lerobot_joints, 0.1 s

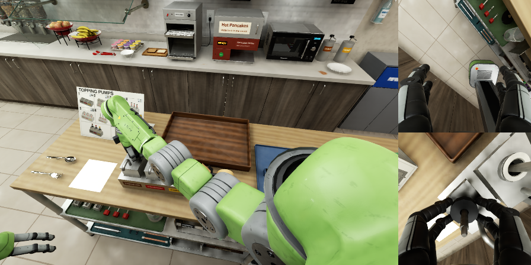R joints -10 47 24 29 137 125 -38, 676 -89 171, 0 0 -100, -100 -8 0, 44, tips 19 -30 146, 18 30 146, -18 29 146, -18 -30 146. L joints 17 -18 82 53 70 -159 142, 470 319 189, 0 0 -100, 0 -100 0, 126, tips 18 74 147, 18 -74 147, -18 -74 147, -18 74 147. Torso joints 831. Base. Head -35 45. Camera 102 -46 800, 58 -41 -71, -57 -82 0
{"right_j1.pos": -10.2, "right_j2.pos": 47.3, "right_j3.pos": 24.4, "right_j4.pos": 28.9, "right_j5.pos": 136.6, "right_j6.pos": 124.7, "right_j7.pos": -38.2, "right_grip.pos": 35, "right_thumb_x.pos": 19.1, "right_thumb_y.pos": -30.1, "right_thumb_z.pos": 146.0, "right_index_x.pos": 18.4, "right_index_y.pos": 29.8, "right_index_z.pos": 145.9, "right_middle_x.pos": -18.4, "right_middle_y.pos": 29.4, "right_middle_z.pos": 145.7, "right_ring_x.pos": -18.4, "right_ring_y.pos": -30.3, "right_ring_z.pos": 145.8, "left_j1.pos": 17.3, "left_j2.pos": -17.8, "left_j3.pos": 82.0, "left_j4.pos": 52.6, "left_j5.pos": 69.6, "left_j6.pos": -159.0, "left_j7.pos": 142.3, "left_grip.pos": 100, "left_thumb_x.pos": 18.4, "left_thumb_y.pos": 74.0, "left_thumb_z.pos": 146.6, "left_index_x.pos": 18.4, "left_index_y.pos": -74.1, "left_index_z.pos": 146.5, "left_middle_x.pos": -18.4, "left_middle_y.pos": -74.1, "left_middle_z.pos": 146.5, "left_ring_x.pos": -18.4, "left_ring_y.pos": 74.1, "left_ring_z.pos": 146.5, "t1.pos": 830.6, "forward.pos": 0.0, "left.pos": 0.0, "turn_left.pos": 0.0, "pan.pos": -35.0, "tilt.pos": 45.0}

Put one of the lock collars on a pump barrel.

{"right_j1.pos": -10.2, "right_j2.pos": 47.2, "right_j3.pos": 24.9, "right_j4.pos": 28.8, "right_j5.pos": 136.2, "right_j6.pos": 125.3, "right_j7.pos": -38.6, "right_grip.pos": 35, "right_thumb_x.pos": 18.1, "right_thumb_y.pos": -30.6, "right_thumb_z.pos": 145.9, "right_index_x.pos": 18.4, "right_index_y.pos": 30.3, "right_index_z.pos": 145.9, "right_middle_x.pos": -18.4, "right_middle_y.pos": 30.8, "right_middle_z.pos": 145.8, "right_ring_x.pos": -18.4, "right_ring_y.pos": -30.6, "right_ring_z.pos": 145.3, "left_j1.pos": 17.3, "left_j2.pos": -17.8, "left_j3.pos": 82.0, "left_j4.pos": 52.7, "left_j5.pos": 69.6, "left_j6.pos": -159.0, "left_j7.pos": 142.3, "left_grip.pos": 100, "left_thumb_x.pos": 18.4, "left_thumb_y.pos": 74.0, "left_thumb_z.pos": 146.6, "left_index_x.pos": 18.4, "left_index_y.pos": -74.1, "left_index_z.pos": 146.5, "left_middle_x.pos": -18.4, "left_middle_y.pos": -74.1, "left_middle_z.pos": 146.5, "left_ring_x.pos": -18.4, "left_ring_y.pos": 74.1, "left_ring_z.pos": 146.5, "t1.pos": 830.7, "forward.pos": -0.1, "left.pos": -0.1, "turn_left.pos": 0.0, "pan.pos": -35.0, "tilt.pos": 45.0}
